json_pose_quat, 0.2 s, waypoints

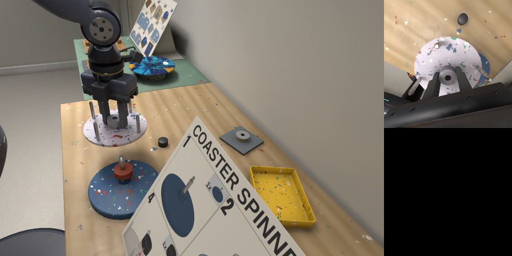R 450 -40 136, 0 0 -100, 76 -65 0, 35. Base. Camera 408 -563 496, 34 72 -60, 92 -39 6
{"arm": {"position": [0.450, -0.040, 0.136], "rotation": [0.001, 0.908, 0.419, -0.003], "gripper": 0.035}, "base": [0.000, 0.000, 0.000]}

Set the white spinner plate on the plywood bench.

{"arm": {"position": [0.454, 0.000, 0.106], "rotation": [-0.001, 0.908, 0.420, 0.000], "gripper": 0.023}, "base": [0.000, 0.000, 0.001]}
